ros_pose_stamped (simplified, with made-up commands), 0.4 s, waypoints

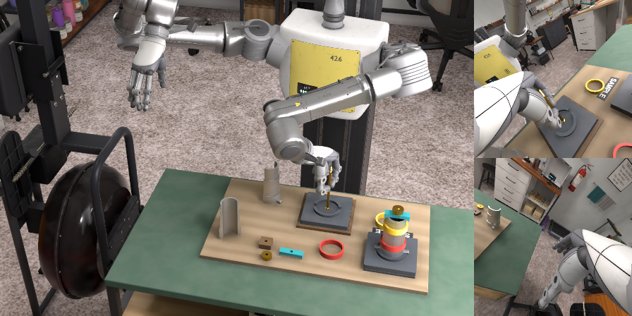R 594 -319 1121, 0 0 -100, 100 0 0, 104, tips 9 -10 133, 25 112 135, 7 113 135, -11 113 131. L 593 170 959, -2 20 -98, 96 -25 -7, 0, tips 18 -39 122, 19 -60 123, 7 -49 67, -11 -47 60. Base. Camera 1946 521 2029, -75 -33 -58, -40 92 -1
right_pose: {position: {x: 0.5944, y: -0.3191, z: 1.1212}, orientation: {x: -0.707, y: -0.707, z: 0.001, w: 0.002}}
right_gripper: {position: 0.1037}
right_thumb: {thumb_x: 0.0088, thumb_y: -0.0100, thumb_z: 0.1331}
right_index: {index_x: 0.0249, index_y: 0.1123, index_z: 0.1349}
right_middle: {middle_x: 0.0065, middle_y: 0.1127, middle_z: 0.1353}
right_ring: {ring_x: -0.0114, ring_y: 0.1131, ring_z: 0.1313}
left_pose: {position: {x: 0.5933, y: 0.1697, z: 0.9586}, orientation: {x: -0.790, y: -0.605, z: -0.053, w: 0.087}}
left_gripper: {position: 0.0000}
left_thumb: {thumb_x: 0.0179, thumb_y: -0.0395, thumb_z: 0.1220}
left_index: {index_x: 0.0193, index_y: -0.0596, index_z: 0.1233}
left_middle: {middle_x: 0.0070, middle_y: -0.0489, middle_z: 0.0672}
left_ring: {ring_x: -0.0109, ring_y: -0.0465, ring_z: 0.0599}
base: {forward: 0.0000, left: 0.0000, turn_left: 0.000}

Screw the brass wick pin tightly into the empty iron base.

right_pose: {position: {x: 0.5936, y: -0.3201, z: 1.1214}, orientation: {x: -0.707, y: -0.707, z: 0.000, w: 0.002}}
right_thumb: {thumb_x: 0.0088, thumb_y: -0.0099, thumb_z: 0.1331}
right_index: {index_x: 0.0249, index_y: 0.1122, index_z: 0.1349}
left_pose: {position: {x: 0.5933, y: 0.1694, z: 0.9584}, orientation: {x: -0.671, y: -0.734, z: -0.039, w: 0.096}}
left_gripper: {position: 0.0065}
left_thumb: {thumb_x: 0.0168, thumb_y: -0.0339, thumb_z: 0.1220}
left_index: {index_x: 0.0183, index_y: -0.0659, index_z: 0.1234}
left_middle: {middle_x: 0.0070, middle_y: -0.0479, middle_z: 0.0732}
left_ring: {ring_x: -0.0109, ring_y: -0.0446, ring_z: 0.0649}
base: {forward: 0.0000, left: -0.0001, turn_left: 0.000}
